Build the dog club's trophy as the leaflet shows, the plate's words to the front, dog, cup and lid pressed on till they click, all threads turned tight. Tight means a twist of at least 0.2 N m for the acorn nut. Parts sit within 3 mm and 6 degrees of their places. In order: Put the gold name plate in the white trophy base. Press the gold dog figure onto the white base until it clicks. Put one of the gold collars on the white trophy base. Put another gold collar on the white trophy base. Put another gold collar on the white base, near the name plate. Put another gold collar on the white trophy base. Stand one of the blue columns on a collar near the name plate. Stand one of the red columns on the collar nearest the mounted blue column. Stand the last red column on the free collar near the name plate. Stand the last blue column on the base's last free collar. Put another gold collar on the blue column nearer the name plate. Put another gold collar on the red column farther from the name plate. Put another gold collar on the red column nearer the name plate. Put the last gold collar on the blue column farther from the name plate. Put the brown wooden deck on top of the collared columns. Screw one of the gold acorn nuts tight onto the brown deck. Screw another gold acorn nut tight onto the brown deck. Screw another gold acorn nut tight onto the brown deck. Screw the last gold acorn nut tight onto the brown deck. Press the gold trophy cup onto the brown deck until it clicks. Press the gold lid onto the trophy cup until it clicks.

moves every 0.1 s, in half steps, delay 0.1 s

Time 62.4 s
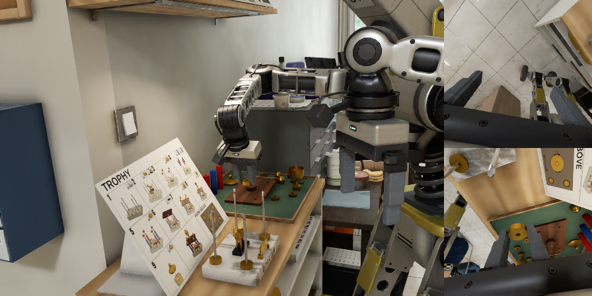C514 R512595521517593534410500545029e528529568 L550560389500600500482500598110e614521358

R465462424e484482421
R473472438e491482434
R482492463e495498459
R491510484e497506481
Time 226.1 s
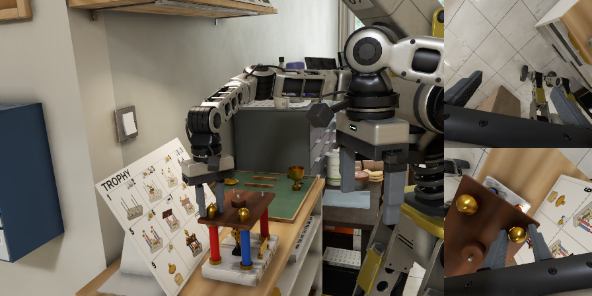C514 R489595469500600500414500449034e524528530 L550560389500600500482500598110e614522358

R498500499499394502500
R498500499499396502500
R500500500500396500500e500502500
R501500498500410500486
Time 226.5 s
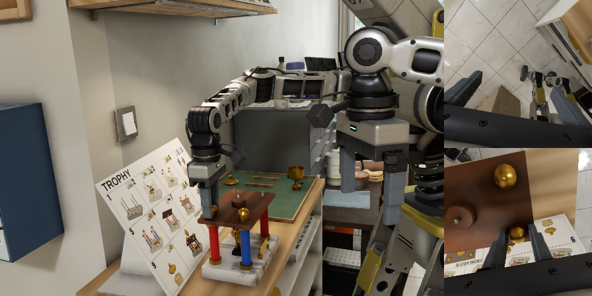C514 R489595468500600500475500403034e524530531 L550560389500600500482500598110e614522358

R501500498500482500500
R499500502500558500500
R499500502500594500500e501490498
R499500502500602500493
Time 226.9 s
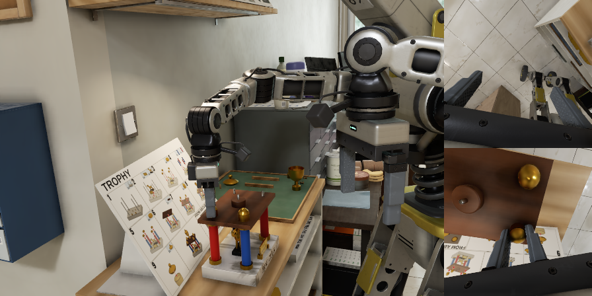C514 R489595468500600500491500400025e524530531 L550560389500600500482500598110e614522358

R499500502500604500504
R499500502500604500500
R500500500500602500500e501492498
R500500500500602500500
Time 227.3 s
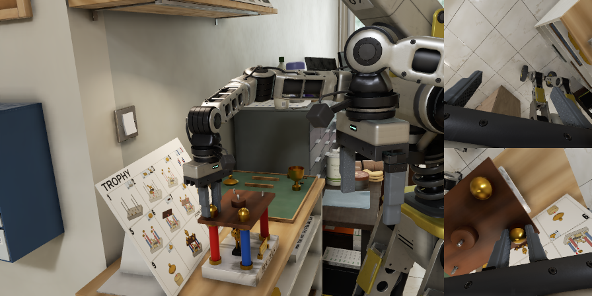C514 R489595469500600500424500435024e524529531 L550560389500600500482500598110e614522358

R500500500500602500500
R500500500500602500500e501490496
R500500500500602500500
R500500500500602500500
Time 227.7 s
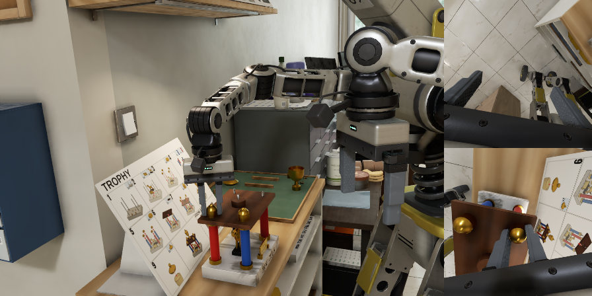C514 R489595469500600500400500506024e524527530 L551560389500600500482500598110e614522358

R500500500500602500500e502486494
R500500500500602500500
R500500500500602500500
R500500500500602500500
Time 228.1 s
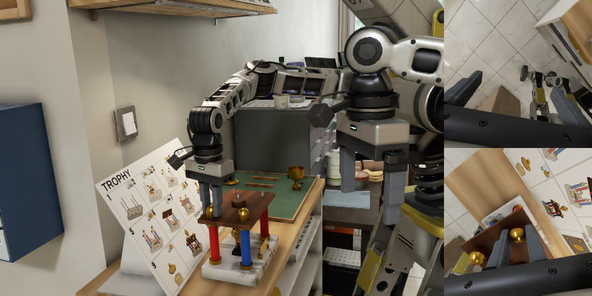C514 R490595468500600500432500574024e525524530 L551560389500600500482500598110e614522358

R500500500500602500500e501490492
R498500499500604500500
R498500499500604500500e504486491
R500500500500604500500
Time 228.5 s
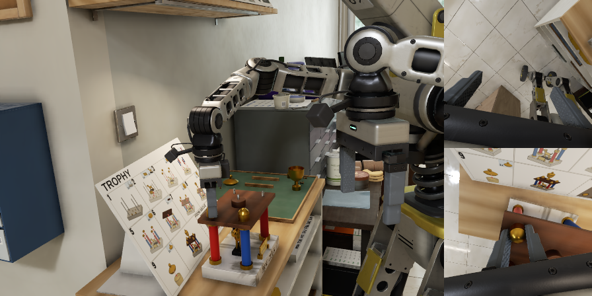C514 R490595468500600500502500600025e525523529 L550560389500600500482500598110e614522358

R500500500500604500490
R500500500500604500490e505486493
R500500500500604500490
R501500498500596500500
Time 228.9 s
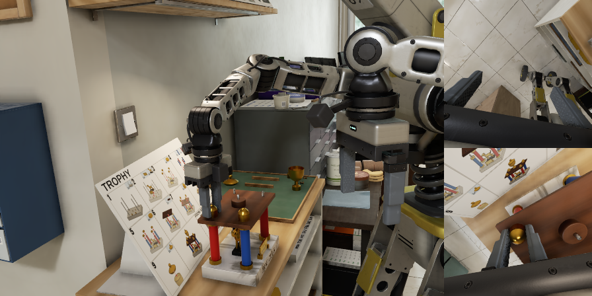C514 R489595468500600500571500570025e526520527 L550560389500600500482500598110e614522358

R500500500500562500490
R500500500500524500490
R500500500500506500490
hold
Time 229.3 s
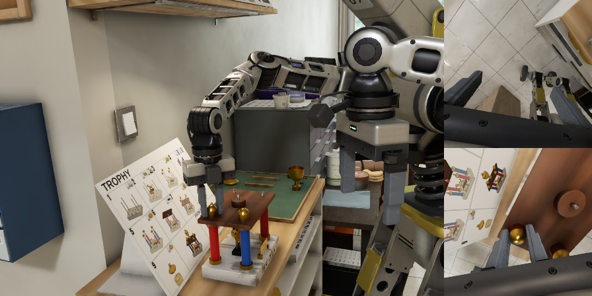C514 R489595468500600500595500531026e526519526 L550560389500600500482500598110e614522358

R500500500500500500500
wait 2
R500500500500528500500e504490495
R500500500500554500500
R498500499500540500500
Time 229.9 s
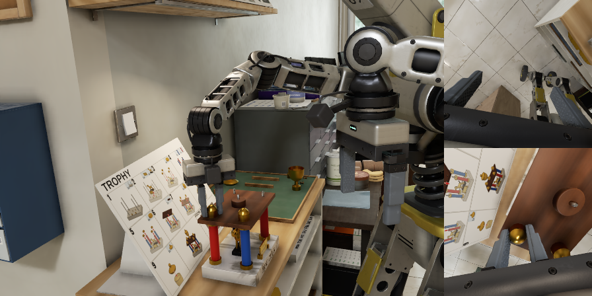C514 R489595468500600500597500523026e527518526 L550560389500600500482500598110e614522358

R498500499500514500500
hold
hold
R500500500500500500513
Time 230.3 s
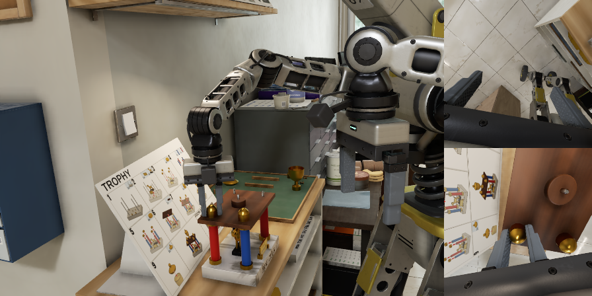C514 R489595468500600500600500505025e527518525 L551560389500600500482500598110e614522358

hold
hold
hold
R500488500
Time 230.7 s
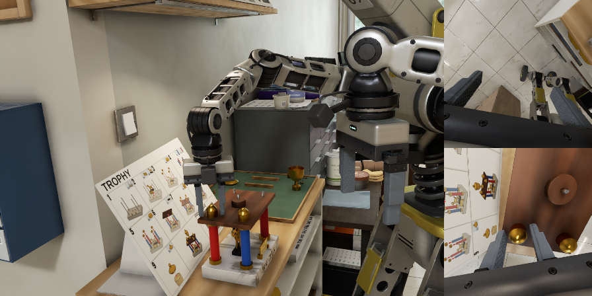C514 R489595468500600500600500504038e527518525 L550560389500600500482500598110e614522358

R500470500
R502454505500498500500
R506450511500494500500
R512462529500484500500
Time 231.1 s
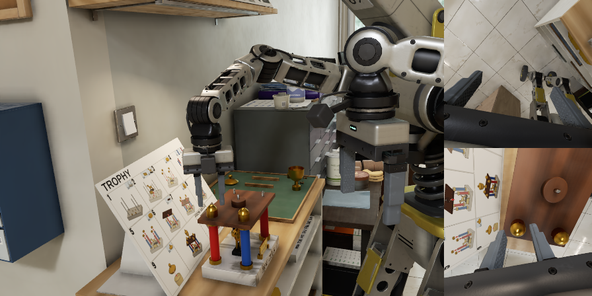C514 R490588469500600500600500506038e527515527 L550560389500600500482500598110e614522358

R524484554500472500500e504468562
R534502578500462500500e506470584
R541508593500456500500e509476598
R543508599501452498500
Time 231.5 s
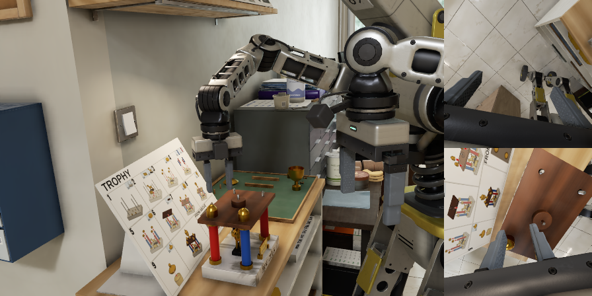C514 R496585482499600500596501529038e528508539 L550560389500600500482500598110e614522358

R545508599501450498500
R545508597501450498500
R545510599501450498500
R543512599501450498500e536524605
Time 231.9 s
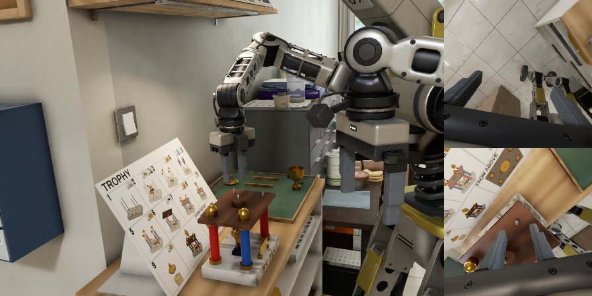C514 R505586503500600499578501562038e533506562 L550560389500600500482500598110e614522358

R543512599503452499500e543530603
R543512599502452501503e552540602
R543514599500452500500e562550600
R545516599501452498500e573550593
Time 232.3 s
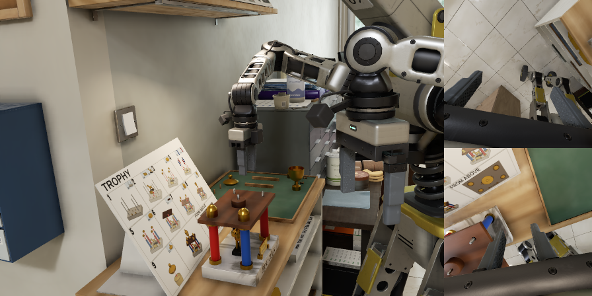C514 R515589525499600499550501586041e543513585 L550560389500600500482500598110e614522358

R543516599503450499500e582556586
R543516599503450499500e590562576
R543516599503452499500
R543518599503452499500
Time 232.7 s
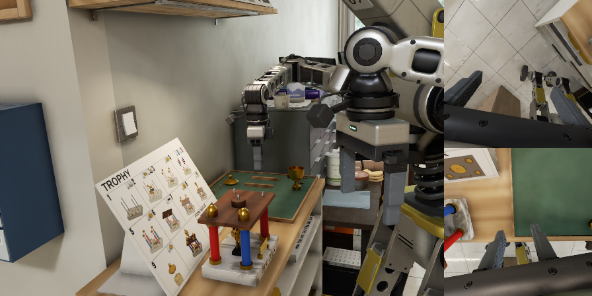C514 R525593546500600499515501599041e561525605 L550560389500600500482500598110e614522358

R543520599503452499500
R543522599501452498500
R542522600501452498500
R542522600503452499500e613562502
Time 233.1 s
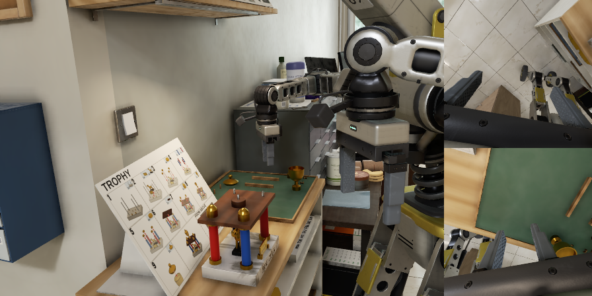C514 R534597567500600499479501598041e586540614 L550560389500600500482500598110e614522358

R543524599502452501500e603552489
R543526599503452499500e596540484
R543526599503452499500e585528480
R541526598501452498500e575516480
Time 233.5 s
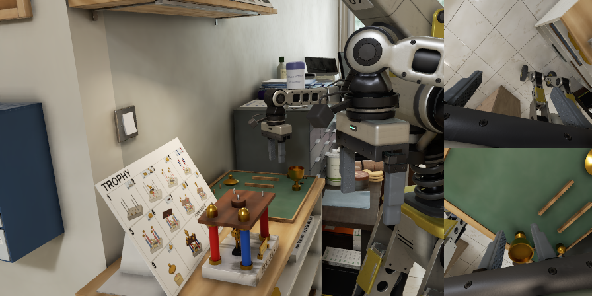C514 R544602589500600500445500584041e610551613 L550560389500600500482500598110e614522358

R543526599501452498500e564508480
R541526598502452501500e552500482
R541526598502452501500e543496485
R541526593502454501500e533496487
